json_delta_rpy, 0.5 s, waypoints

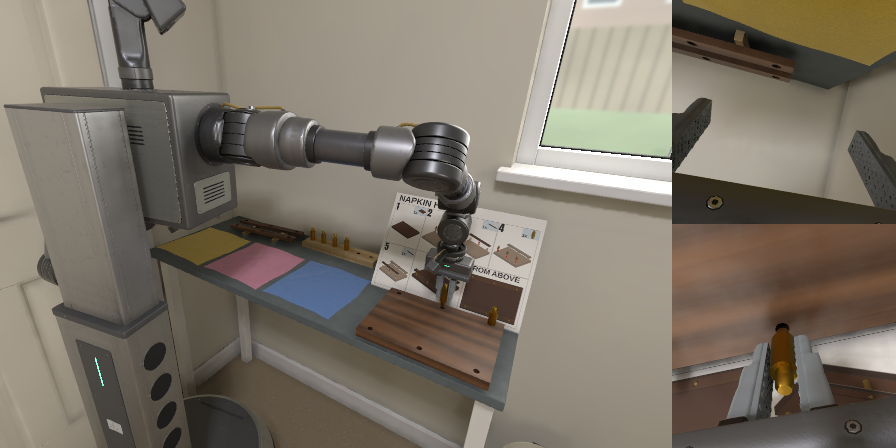R 289 -696 68, 12 -2 -99, 20 98 1, 18. L 424 186 116, 85 -15 -50, 14 99 -6, 110. Base. Camera -560 -684 576, 88 31 -37, 35 -94 3

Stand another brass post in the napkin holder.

{"right": {"position": {"x": 1.9, "y": -0.4, "z": -9.6}, "rotation": {"roll": -0.3, "pitch": 0.3, "yaw": 0.0}, "grip": 0.00}, "left": {"position": {"x": 0.0, "y": 0.2, "z": -0.1}}}
